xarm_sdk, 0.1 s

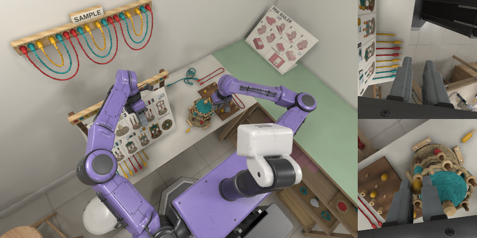R 375 -328 203, 0 0 -100, 34 94 0, 17. L 470 67 313, -50 2 -87, -87 2 50, 19. Base. Camera 122 215 1096, 31 -33 -89, -59 -80 9
right.set_servo_cartesian([375.2, -327.6, 203.2, -179.8, 0.3, 160.3])
right.set_gripper_position(156)
left.set_servo_cartesian([469.7, 67.2, 312.5, 150.1, 0.2, -91.4])
left.set_gripper_position(168)
base.move(0.0, 0.0, 0.0)

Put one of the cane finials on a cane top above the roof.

right.set_servo_cartesian([386.7, -280.8, 210.6, -180.1, 0.0, 160.3])
right.set_gripper_position(120)
left.set_servo_cartesian([470.5, 67.6, 312.2, 150.1, 0.2, -91.4])
